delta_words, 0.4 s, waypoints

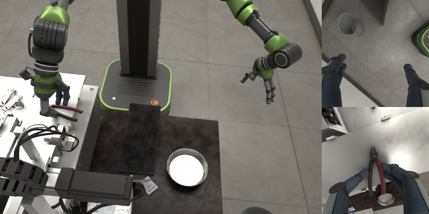R -271 713 529, 1 100 2, 29 -2 96, 29, tips 0 -24 145, 12 21 146, -12 25 146. L 463 900 801, 6 99 -9, -59 11 80, 126, tips 0 75 145, 12 -74 147, -12 -74 147. Camera 1740, 5 79 61, 100 -6 0

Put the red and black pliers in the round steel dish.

R right 24 away 14 ccw 3 close 15t500505499i500496499m500496499 L right 0
